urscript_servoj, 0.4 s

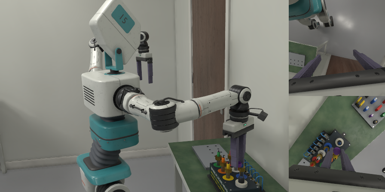R joints 70 101 -65 100 -85 95 78, 315 -563 149, 0 1 -100, -98 -22 0, 28. L joints -21 133 50 107 134 -95 46, 360 255 343, 0 0 -100, 0 100 0, 128. Torso joints 386. Base. Camera -417 -1294 652, 43 87 -23, 89 -45 -5
servoj([1.2288, 1.7563, -1.1362, 1.7533, -1.4854, 1.6565, 1.3663]) # right
rq_move(200) # right
servoj([-0.3700, 2.3147, 0.8714, 1.8761, 2.3360, -1.6579, 0.8027]) # left
rq_move(0) # left
set_torso([0.386])
set_base([0.000, 0.000, 0.0000])

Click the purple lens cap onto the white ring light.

servoj([1.1852, 1.7713, -1.1943, 1.6952, -1.4978, 1.5600, 1.2890]) # right
rq_move(254) # right
